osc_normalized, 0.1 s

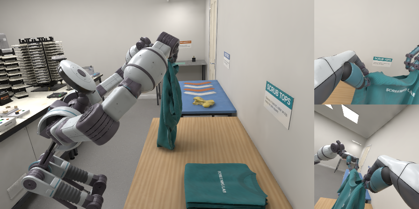R 721 -94 598, 10 62 -78, 41 69 60, 0, tips 19 51 153, 31 61 155, 6 59 153. L 735 112 554, 20 -70 -69, -97 -2 -26, 0, tips 20 -45 155, 29 -65 155, 2 -63 155. Base. Camera 553 -1234 763, 6 94 -35, 99 -9 -7

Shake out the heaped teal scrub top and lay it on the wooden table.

[0.000, -0.010, -0.004, -0.005, 0.038, -0.037, 1.00, 0.000, 0.000, 0.000, 0.000, 0.000, 0.000, 0.000, 0.000, 0.000, -0.011, 0.016, 0.116, 0.059, -0.054, 0.040, 0.99, 0.000, 0.000, 0.000, 0.000, 0.000, 0.000, 0.000, 0.000, 0.000, 0.000, 0.000, 0.000]
